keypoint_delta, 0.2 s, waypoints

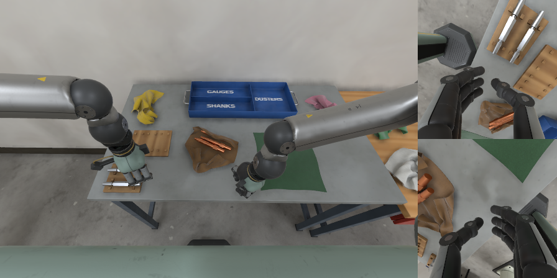R 115 618 247, -14 97 18, 59 23 -77, 14, tips 0 -16 145, 23 15 147, 0 15 146, -23 15 146. L -222 543 251, 1 100 -1, -36 1 93, 12, tips 0 16 145, 23 -14 146, 0 -14 147, -23 -14 147. Base. Head 0 54. Camera 674, 0 81 58, 100 0 0

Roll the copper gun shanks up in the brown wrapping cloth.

R487497511506502500508501490t500500500i500500500m500500500r500500500 L500500500502500496499500504t500500500i500500500m500500500r500500500 B500500500 E499500
